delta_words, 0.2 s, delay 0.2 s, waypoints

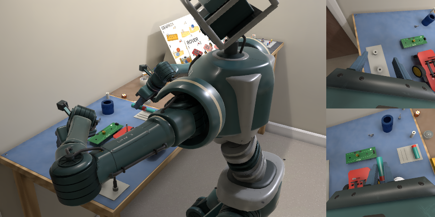R -101 620 1211, -51 80 31, 52 0 85, 17. L -302 611 925, -38 75 55, 83 1 56, 70. Base. Camera 745, 0 47 88, 100 0 0

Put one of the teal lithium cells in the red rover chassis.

R left 10 up 5 near 111 tipaway 0 close 8 L right 0 B500500500
